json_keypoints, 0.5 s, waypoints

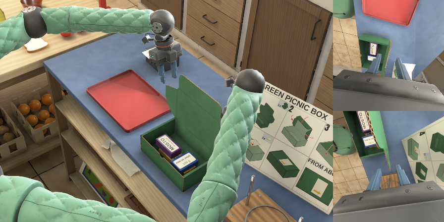R 776 -551 249, 3 15 -99, 99 -17 0, 40. L 833 -224 248, -4 -22 -97, 99 -17 0, 40. Base. Camera -130 -1064 1260, 55 49 -68, 67 -74 2
{"right": {"points": [772.9, -569.6, 367.5, 746.4, -546.1, 249.0, 805.6, -556.4, 248.9]}, "left": {"points": [837.7, -197.2, 364.5, 862.9, -228.8, 247.6, 803.4, -218.6, 247.6]}, "base": [0.0, 0.0, 0.000]}

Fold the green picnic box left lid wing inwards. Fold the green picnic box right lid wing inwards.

{"right": {"points": [774.1, -563.1, 326.3, 752.0, -540.3, 207.8, 802.1, -549.0, 207.7]}, "left": {"points": [835.3, -205.0, 324.2, 857.7, -236.0, 207.2, 804.0, -226.8, 207.2]}, "base": [0.0, -0.1, 0.000]}
